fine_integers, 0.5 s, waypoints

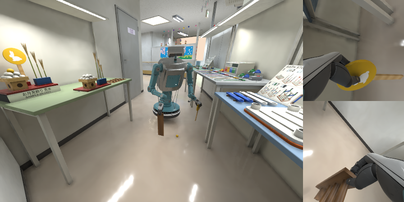R 470 -292 385, -5 1 -100, 70 -71 -4, 7, tips 15 32 125, 21 53 125, 4 55 125. L 338 381 337, -22 43 -88, -87 -49 -2, 4, tips 15 -35 124, 21 -53 126, 4 -54 125. Base. Camera 1597 -738 1036, -89 26 -37, 29 96 -1
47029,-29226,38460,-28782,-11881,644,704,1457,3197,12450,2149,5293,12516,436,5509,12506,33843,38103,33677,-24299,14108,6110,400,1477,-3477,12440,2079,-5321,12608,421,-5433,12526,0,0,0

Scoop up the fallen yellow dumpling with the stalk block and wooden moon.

48879,-23307,38437,-27275,-15267,626,0,1636,5053,11837,2034,4194,12035,399,5031,12320,33847,38093,33700,-24301,14108,6105,0,1554,-4979,11939,2007,-4330,12226,402,-4902,12291,3,-13,0
